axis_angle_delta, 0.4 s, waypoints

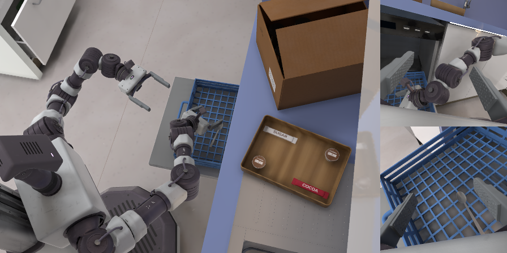R 643 176 514, 73 25 -64, 32 -95 1, 104. L 463 204 824, 38 -92 -7, -93 -38 -1, 104. Camera 343 -536 2035, 12 42 -90, 85 -51 -12

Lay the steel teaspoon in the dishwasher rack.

done
